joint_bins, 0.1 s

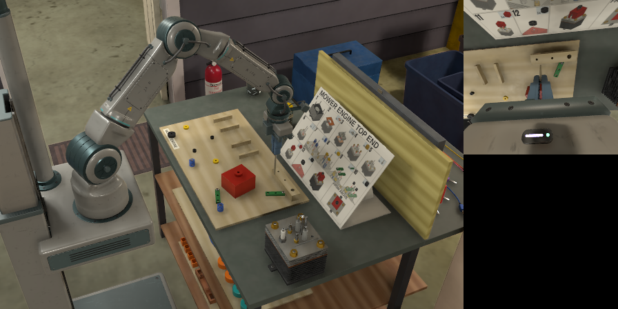R joints -20 43 -22 92 20 49 -11, 620 49 854, 0 0 -100, 2 -100 0, 4. Torso joints 478. Base. Camera -26 -1170 1926, 29 72 -62, 93 -38 0

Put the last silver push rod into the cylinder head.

134 126 127 122 126 136 124 1 128 128 128 128
